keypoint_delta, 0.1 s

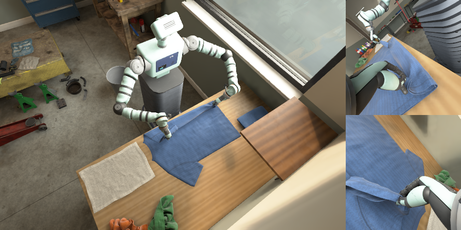R -10 1257 517, -12 97 19, 52 23 -82, 0, tips 13 33 106, 18 45 106, 4 44 105. L 393 1285 818, -6 99 8, 85 0 53, 0, tips 15 -53 97, 16 -61 104, 5 -26 98. Base. Camera 1342, 2 88 48, 100 -3 0

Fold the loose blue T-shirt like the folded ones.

R508519486497497507496498507t507545468i496469481m501485491 L510512483491496524483496519t504481484i501524492m500501499 B500500500
